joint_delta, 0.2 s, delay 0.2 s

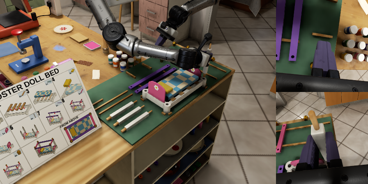R joints 62 13 -61 52 125 -67 -82, 639 24 188, -14 93 -34, 99 14 -1, 16. L joints 79 29 -103 119 78 -42 11, 374 -36 151, -9 -60 -79, -97 -12 21, 0. Torso joints 412. Base. Camera 1293 -849 817, -63 46 -63, 59 81 1

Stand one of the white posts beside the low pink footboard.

R491500500500493508493484 L500500500500500500500501 B500500500
